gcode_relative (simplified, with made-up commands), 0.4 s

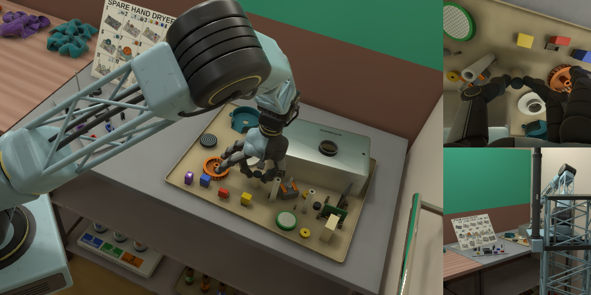R 716 65 903, -2 3 -100, -73 69 4, 21, tips 0 -23 175, 30 108 169, 0 21 178, -30 108 169. Base. Camera 196 -561 1823, 37 59 -72, 89 -44 9

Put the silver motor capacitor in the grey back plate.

G91 G1 X-0.5 Y1.2 Z37.1 A0.0 B0.0 C0.0 S6.1
M100 (index) 0.0 -7.2 4.6
M100 (ring) 0.0 -7.2 4.6
